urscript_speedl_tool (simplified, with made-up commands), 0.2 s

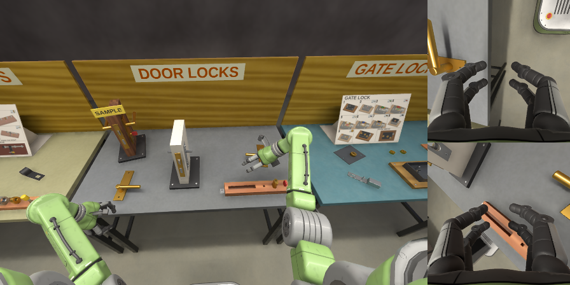R 168 625 472, -56 82 12, 69 38 61, 36, tips 18 -26 147, 18 26 147, -18 26 146, -18 -26 147. L -437 707 259, 12 96 24, 8 23 -97, 42, tips 18 29 147, 18 -29 147, -18 -29 147, -18 29 147. Base. Head -3 45. Camera 763, 0 71 71, 100 0 0

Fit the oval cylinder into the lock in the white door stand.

right: speedl(in_tool([-0.099, 0.075, -0.057, -0.32, -0.43, 0.47]), a=5)
right: rq_move(181)
right: set_thumb([0.000, 0.000, 0.000])
right: set_index([0.000, 0.000, 0.000])
right: set_middle([0.000, 0.000, 0.000])
right: set_ring([0.000, 0.000, 0.000])
left: speedl(in_tool([0.000, 0.000, 0.000, 0.00, 0.00, 0.00]), a=5)
left: rq_move(169)
left: set_thumb([0.000, 0.000, 0.000])
left: set_index([0.000, 0.000, 0.000])
left: set_middle([0.000, 0.000, 0.000])
left: set_ring([0.000, 0.000, 0.000])
set_base([0.000, 0.000, 0.00])
set_head([0.00, 0.00])
